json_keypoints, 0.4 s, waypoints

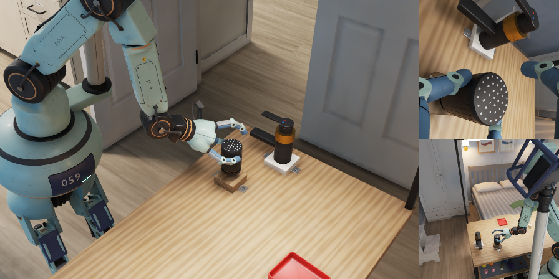R 366 342 135, 34 76 -56, 91 -11 41, 67, tips 0 -31 146, 43 25 147, -32 29 148. Base. Camera 1133 -479 1084, -56 53 -64, 69 72 0
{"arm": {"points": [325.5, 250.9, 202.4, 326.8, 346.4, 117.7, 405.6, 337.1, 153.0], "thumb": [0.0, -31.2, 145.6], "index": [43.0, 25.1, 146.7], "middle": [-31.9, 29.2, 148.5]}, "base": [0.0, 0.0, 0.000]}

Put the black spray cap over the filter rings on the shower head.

{"arm": {"points": [326.9, 251.9, 201.2, 324.9, 347.7, 115.1, 410.0, 337.8, 153.2], "thumb": [0.0, -35.8, 145.7], "index": [47.0, 27.6, 146.7], "middle": [-36.4, 31.3, 148.5]}}
